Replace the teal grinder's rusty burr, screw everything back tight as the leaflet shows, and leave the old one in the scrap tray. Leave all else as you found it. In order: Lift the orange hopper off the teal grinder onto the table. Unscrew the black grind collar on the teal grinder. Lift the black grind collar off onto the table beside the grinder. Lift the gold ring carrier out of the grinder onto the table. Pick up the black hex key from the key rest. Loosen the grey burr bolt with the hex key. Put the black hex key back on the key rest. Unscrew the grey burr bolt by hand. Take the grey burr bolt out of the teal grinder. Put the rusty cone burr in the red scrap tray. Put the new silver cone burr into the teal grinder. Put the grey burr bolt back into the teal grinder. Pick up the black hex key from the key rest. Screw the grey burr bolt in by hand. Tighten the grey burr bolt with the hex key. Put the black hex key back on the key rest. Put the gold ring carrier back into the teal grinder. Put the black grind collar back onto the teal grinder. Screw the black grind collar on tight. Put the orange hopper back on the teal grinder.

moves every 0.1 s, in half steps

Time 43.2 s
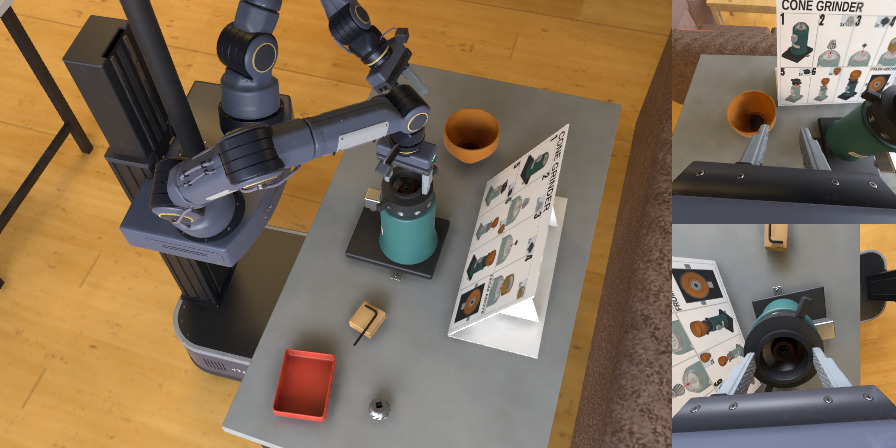C557 R508818477500600500411500545073e443738439 L519815531562572469455499411040e454740615

R498498499500492500490
R498498499500454500500
R498498499500412500500
R498498499500392500500
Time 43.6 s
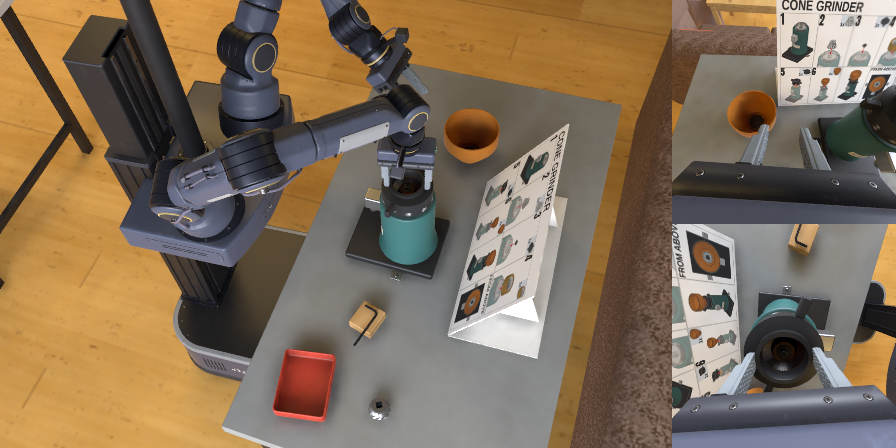C557 R508818477500600500400500506073e443740437 L519815531562572469455499411040e454740615

R498498499500384500500e512524473
R498498499500386500500
R498498499500386500500
R498498499500388500500
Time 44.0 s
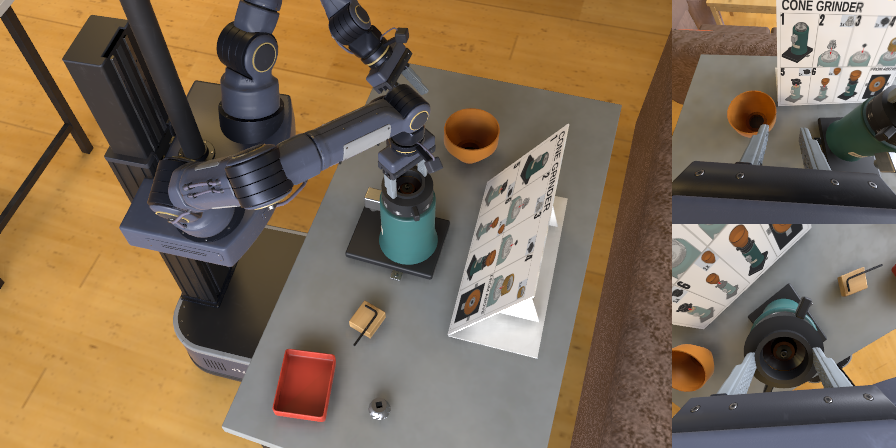C557 R508817477500600500427500432073e445744432 L519815531562572469455499411040e454740615

R498498499500388500500
R498498499500384500500
R498498499500384500500
R498498499500388500500
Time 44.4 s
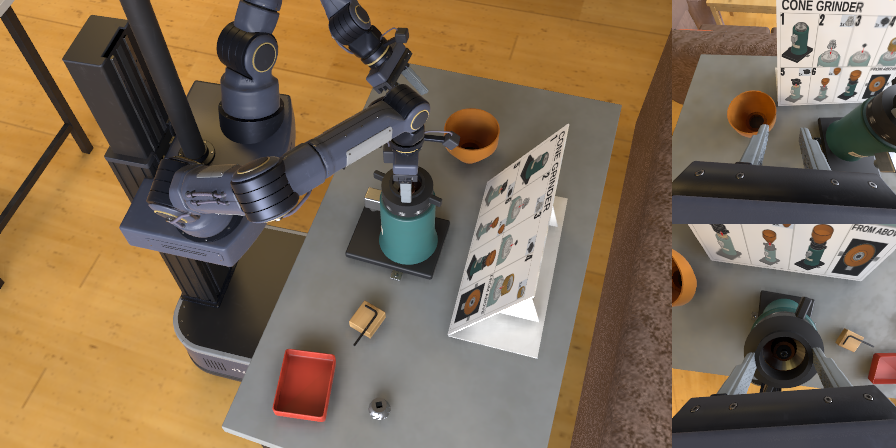C557 R508817477500600500499500400073e447749429 L519815531562572469455499411040e454740615

R498498499500386500500e514532480
R498498499500384500500
R498498499500384500500
R498498499500386500500
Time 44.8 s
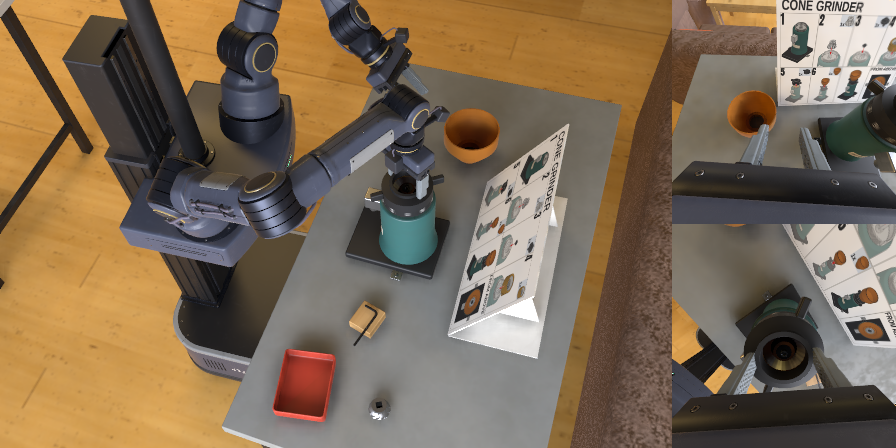C557 R508817477500600500572500431073e449754425 L519815531562572469455499411040e454740615

R498498499500386500500
R498498499500384500500
R498498499500386500500
R498498499500386500500
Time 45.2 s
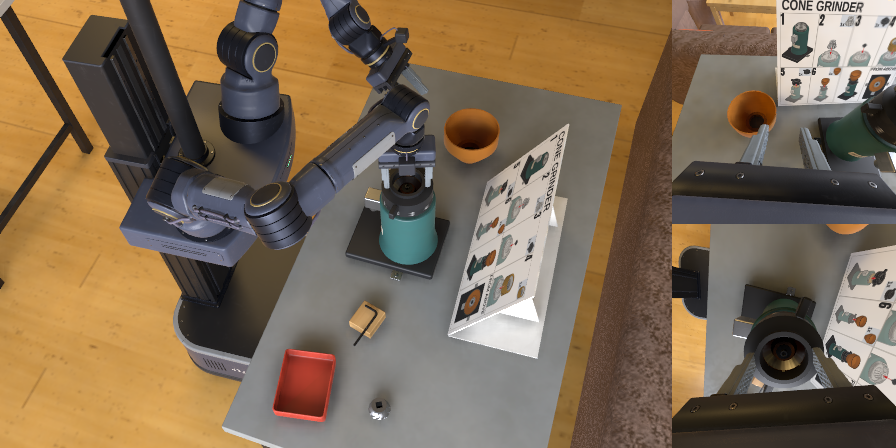C557 R508817477500600500600500507073e451759423 L519815531562572469455499411040e454740615

R498498499500388500500e513532490
R498498499500388500500
R498498499500388500500
R498498499500386500500
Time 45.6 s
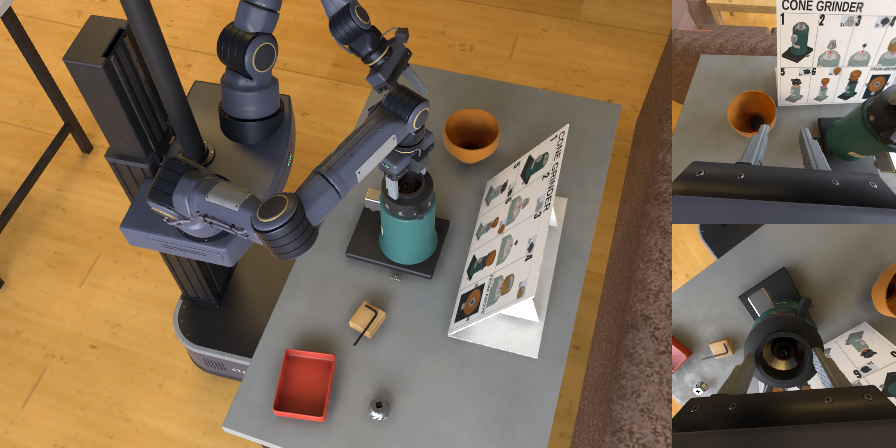C557 R508817477500600500564500577073e453765421 L519815531562572469455499411040e454740615

R498498499500384500500
R498498499500386500500
R498498499500384500500e513530497
R498498499500388500500
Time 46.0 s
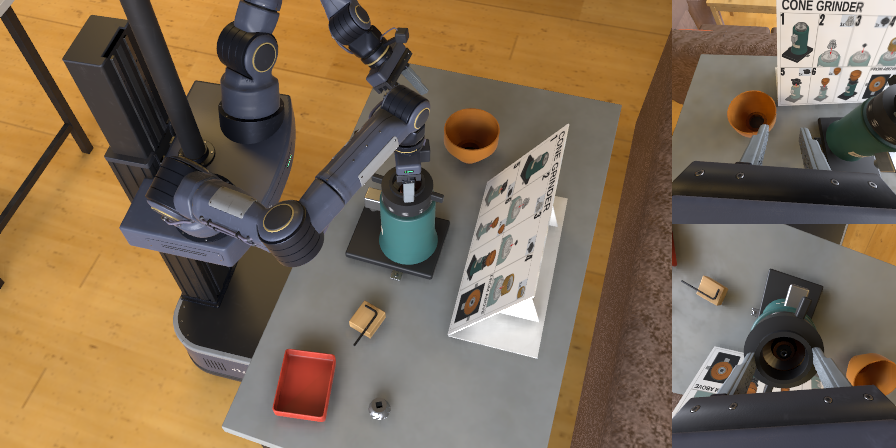C557 R508817477500600500487500599073e455770420 L519815531562572469455499411040e454740615

R498498499500394500500
R498498499500432500500
R498498499500472500500
hold
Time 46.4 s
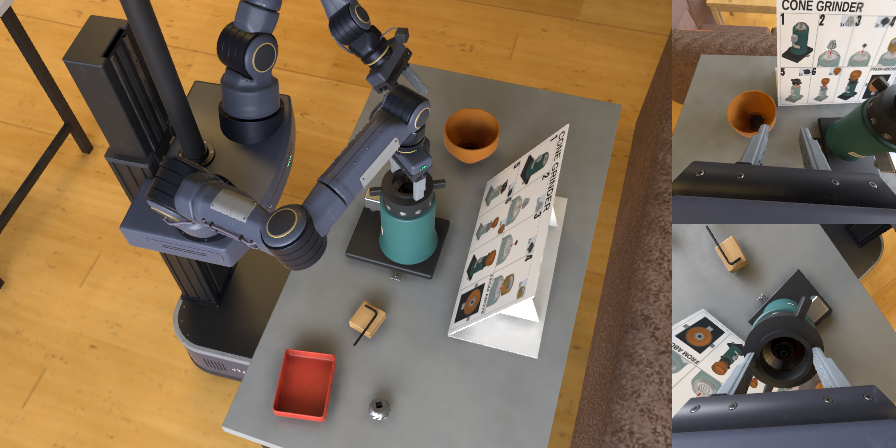C557 R508817477500600500449500586073e456772420 L519815531562572469455499410040e454740615

hold
R498498499500500500500
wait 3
R498498499500502500515
hold
hold
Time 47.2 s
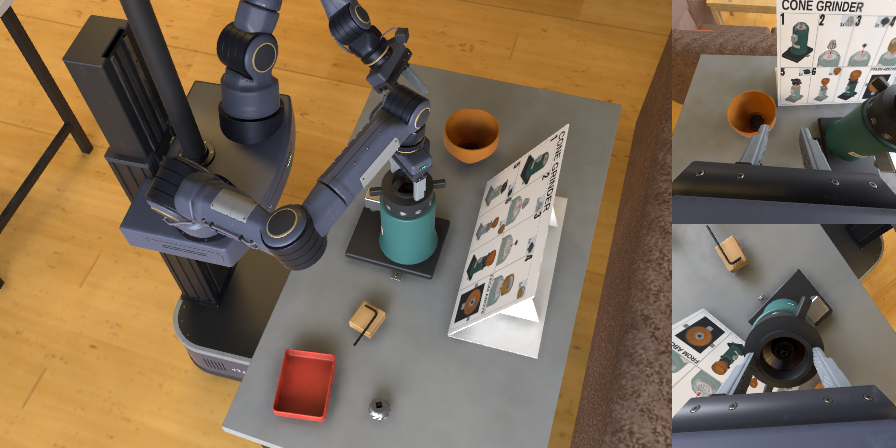C557 R508817477500600500449500586074e456772420 L519815531562572469455499411040e454740615

R497500500500500500500
R496500502500502500500
R496498502500538500500
R497496500500582500500
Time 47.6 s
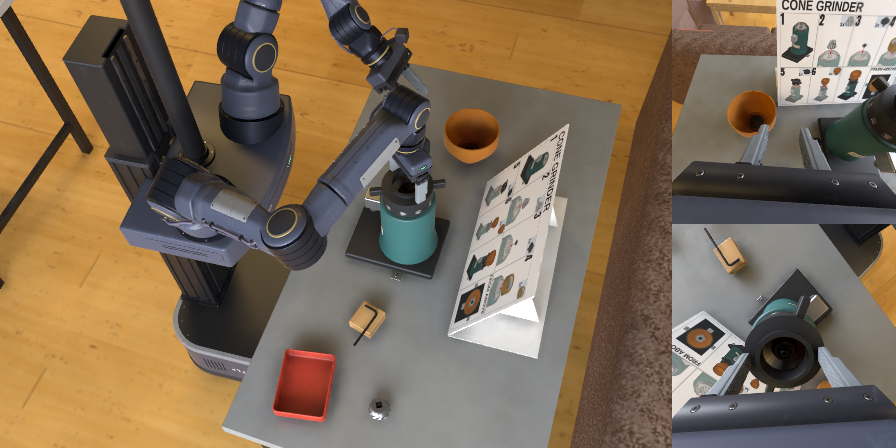C557 R508817477500600500457500590088e456772420 L519815531562572469455499411040e454740615

R498496499500608500500
R500496500500614500500e495480506
R497498500500614500500
R497498500500616500500
